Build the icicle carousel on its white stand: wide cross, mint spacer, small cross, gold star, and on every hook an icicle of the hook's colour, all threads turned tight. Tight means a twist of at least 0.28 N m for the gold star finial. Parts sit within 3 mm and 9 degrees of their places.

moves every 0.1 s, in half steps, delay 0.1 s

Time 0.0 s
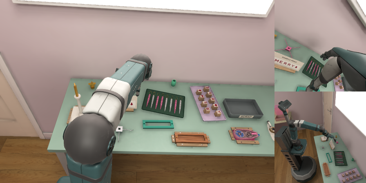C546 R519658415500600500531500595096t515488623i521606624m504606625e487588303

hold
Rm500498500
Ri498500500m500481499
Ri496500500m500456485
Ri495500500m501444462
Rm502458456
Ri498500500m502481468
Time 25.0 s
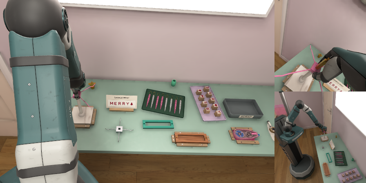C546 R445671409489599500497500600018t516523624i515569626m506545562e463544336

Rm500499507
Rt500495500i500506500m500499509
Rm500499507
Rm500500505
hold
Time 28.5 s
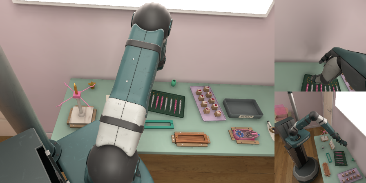C546 R542675458479597515558500581030t516516624i515578626m506543574e523558369

hold
hold
hold
hold
hold
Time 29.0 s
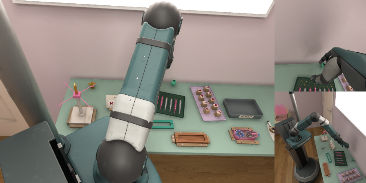C546 R545674459479597516559500581030t516515624i515578626m506543574e524558370

hold
hold
hold
R517508508500504502500t500501500i500498500
R535518515502510502500t500506499i500494499m500500499
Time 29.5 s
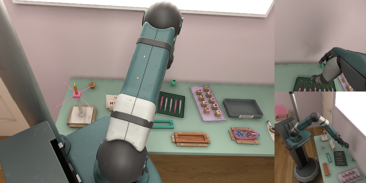C546 R545675459479597516559500581030t516516624i515578626m506543574e525559370

R556528523504514504500t500501500i500499500m500500501
R572536529505518507500t499500500
R581536536507522507500m500500501
R584534544509522507500
R579534554507520507500
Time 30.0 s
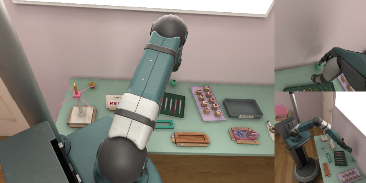C546 R562683467477595523571500570028t515517624i515576626m506543575e533574376

R571540555505516507500
R548550543506510505500
R528556523504506500500
R513550509
R506538503
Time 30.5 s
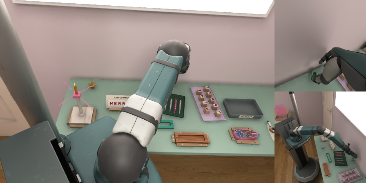C546 R575695478476593529578501562028t515517624i515576626m506543575e539594380

R502520500
R500506498
hold
hold
hold
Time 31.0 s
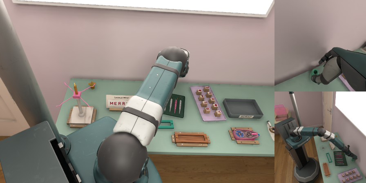C546 R575699478476593529578500562028t515517624i515576626m506543575e539596380

R500518500
R502534500502502500500
R502538500
R500532500
R500530500500500500500
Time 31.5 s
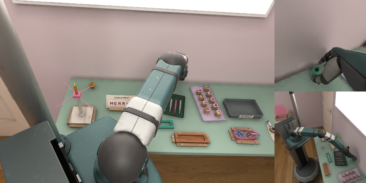C546 R576706479476592530579500562028t515517624i515576626m506543575e539603381

R500528500
R500516500
hold
hold
hold
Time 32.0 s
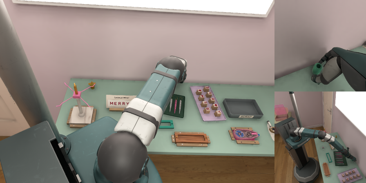C546 R575710479476592530579500562028t515517624i515576626m506543575e539607381

Rt500505500i500494500
hold
Rt500505500i500494500
Rt500504500i500494500
Rt500504500i500494500
Rt500504500i500494500
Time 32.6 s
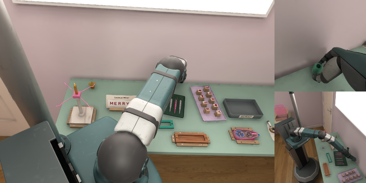C546 R575710479476592530579500562018t515523624i516568626m506543575e539606381

Rt500504500i500494500
Rt500501500i500498499
Rt500505499i500494498m500500499
Rt500510498i501490497m500500497
Rt501514496i502487496
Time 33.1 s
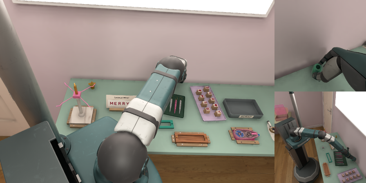C546 R575710479476592530579500562014t515525625i515564625m506543574e539606381

Rm500500497
Rt501514496i502487496m500500497
Rt501513497m500500497
Rm500500497
R500496500m500500497
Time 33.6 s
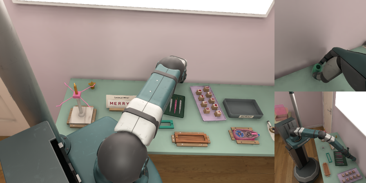C546 R576710479476592530579500562013t515526624i515563625m507543569e539607381

R500482500
R498464498m500500497
R491444493
R479430488498498500500m500500497
R456426476496494500500
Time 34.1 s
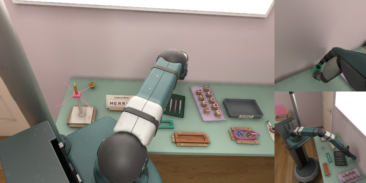C546 R573699477476592530578500562013t515526624i515563625m507544565e538594380

R435430466496492500500
R424436459496490500500m500501499
R418442456496490500500
R414446454498488502500
R412448454498488500500
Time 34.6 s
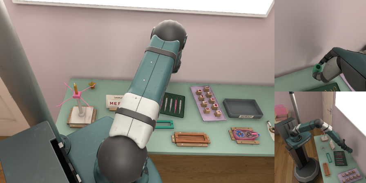C546 R554682466474593526572501569013t515526624i515563625m507544563e529568375

R412448454498488500500
R414448454498488500500
R412448454498486500500
R412446454498486500500
R414446454498486502500
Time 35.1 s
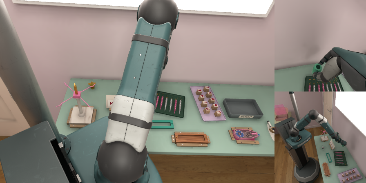C546 R531667453472593522563501577013t515526624i515563625m507545563e518550364

R414446452498486502500
R414446452500486502500
R414446452500486502500
R414444452500484502500
R414444452502484500500
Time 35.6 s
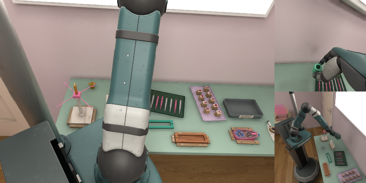C546 R509653439469593518553501585013t515526624i515563625m507545563e508536349

R414444452502484502500
R416444452500484502500
R418446454500484502500
R424450457500484502500
R437460466502488502500
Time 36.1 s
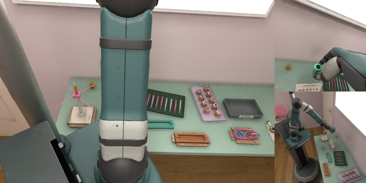C546 R489638426465593515540500592013t515526624i515563625m507545563e502527330

R454472478500492502500
R473484489500494502500
hold
R496500500
hold
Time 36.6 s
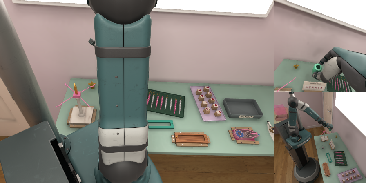C546 R483634423464592514536500593013t515526624i515563625m507545563e501525325

hold
hold
B495500505
B483500518
R496498498500500500500 B468499531
B459499534
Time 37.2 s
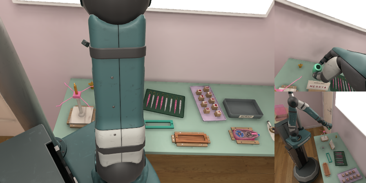C546 R468635418463592511529500596013t515526624i515563625m507545563e493525322

R496498496 B460500531
B471500521
R508502503 B488501507
hold
hold
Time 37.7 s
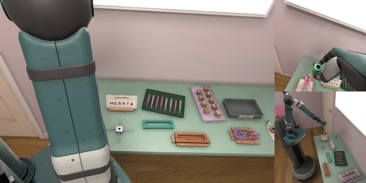C546 R451634408462592509523500597013t515526624i515563625m507545563e482525314

R498498500
hold
hold
Rt500514497
hold
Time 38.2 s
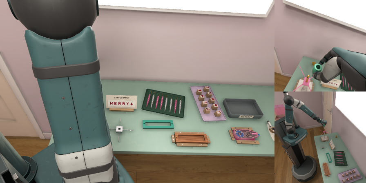C546 R450634408462592509522500597013t515526624i515563625m507545563e482525314

hold
hold
R498520498 B500500500
R496538498500498500500
R496542500
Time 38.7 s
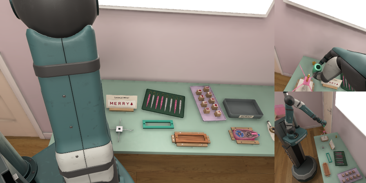C546 R449638408462592508522500598013t514526624i515563625m507545563e481526317

R498536500
R500522498
R502506498
hold
hold
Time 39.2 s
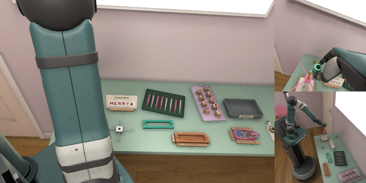C546 R449643408462592508522500598013t514526624i515563625m507545563e480528321

hold
R487504505498498500500
R475508510498494500500
R477512508
R487516505498498500500
R496518502
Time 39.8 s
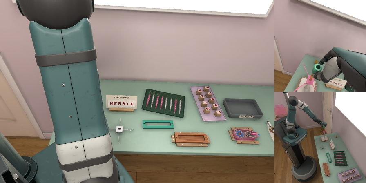C546 R445645409462592506519501598013t514526624i515563625m507545563e478529324

R498520500
R498520500
R500518500
R502518498
R502516498
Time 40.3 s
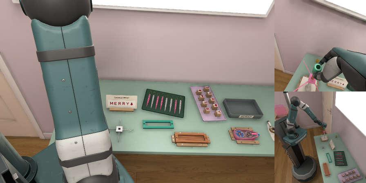C546 R445651409462592506519502598013t514526624i515563625m507545563e477531329

R500510500
hold
hold
hold
R500518500
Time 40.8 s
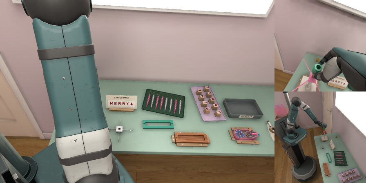C546 R445652409462592506519502598013t514526624i515564625m507545563e477532330

R500534498
R500542500
R502542500
R502534498
R502522498
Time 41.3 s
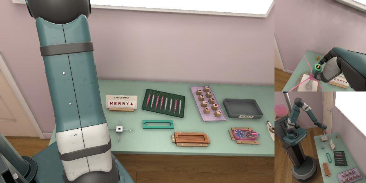C546 R445662409462592506519502598013t515526624i515564625m507545563e474537338

R500510500
R500504500
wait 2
Rt501507499i501494499
Rt500501500i500499500
Rt500498500i500502500
Rt500496500i500504500
Rt500490500i500512500m500500502
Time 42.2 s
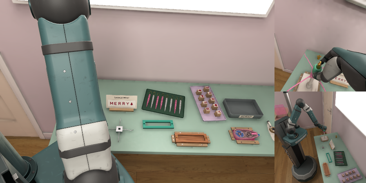C546 R445664409462592506519502598016t515524624i515565626m507545563e474538339

Rm500500506
Rt500496500m500498507
Ri500502500m500499507
Rt501501500m499500505
Rm499501504
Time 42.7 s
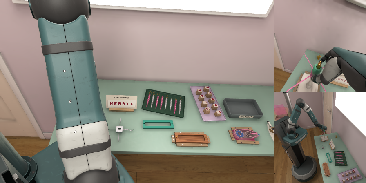C546 R445664409462592506519502598028t515517624i515577626m507543571e474538339

R502492500
R502476500m500500501
R512470497502498496500
R533472495503498492500
R557492491503496486500
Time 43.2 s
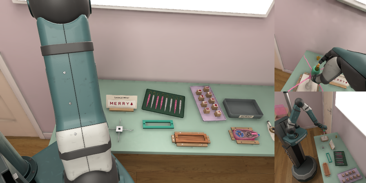C546 R447659409464593506518500598028t515517625i515577626m506544574e476534334

R579524489506496480500
R590546486506494478500
R588558482502494476500
R587560476500492476500
R585562474498492476500
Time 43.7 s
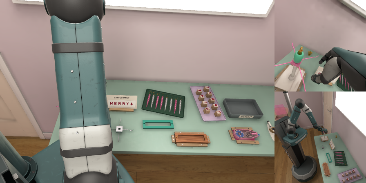C546 R469669405481598508512494599028t515517625i515577626m506544574e483538342

R583562468496492476500
R582562463494492477500
R576566459492492477500
R570570456492492479500
R558572461494494483500
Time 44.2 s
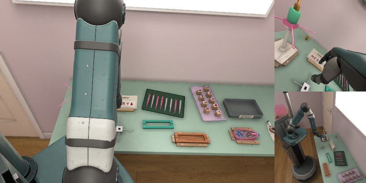C546 R490686395502600503503497600028t515517625i515577626m506544574e492549354

R541574474495496489500
R523566486497498494500
R511550495
R504530498
R502512498
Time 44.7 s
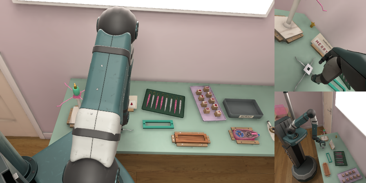C546 R498703390509600499501500600028t515517625i515577626m506544574e497563364

hold
R500500500
hold
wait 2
R500514502
R498528504500502502500
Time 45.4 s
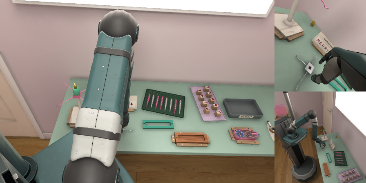C546 R498704390509600500501500600028t515517625i515577626m506544574e497564365

R498530502
R498526500
R500524500
R500522500
R500514500
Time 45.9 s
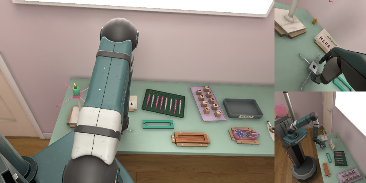C546 R497712391508600500501500600028t515517625i515577626m506544574e497572369

hold
hold
hold
Rt500505500i500494500
hold
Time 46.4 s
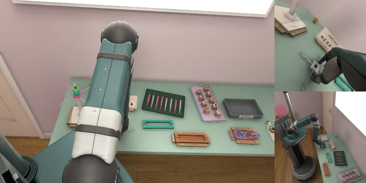C546 R497713391508600500501500600027t515518625i515575626m506544574e497572370

Rt500505500i500494500
Rt500505500i500494500
Rt500504500i500494500
Rt500505500i500493500
Rt500502499i500496499
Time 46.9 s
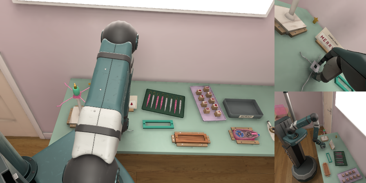C546 R497713391508600500501500600017t515523625i515568626m506544574e497572370

Rt500508498i501491497m500500499
Rt501514496i502486495m500500497
Rt501517496i502485495
Rm500500497
Rm500500497
Rm500500497
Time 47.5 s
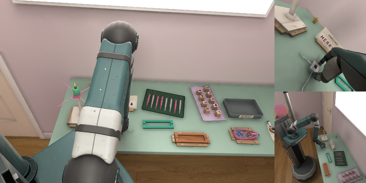C546 R497713391508600500501500600016t515524624i515566625m506544570e497572370

Rm500500497
hold
R500490500m500500497
R500474500
R500452502m500500497
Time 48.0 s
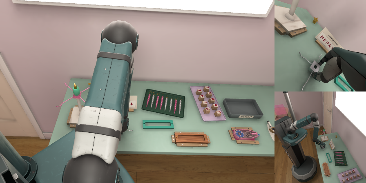C546 R497711391508600500501500600016t515524624i515566625m506544566e497570368

R499430508
R498416522500498500500
R496410542m500501499
R495410558500496500500
R494412566498496500500
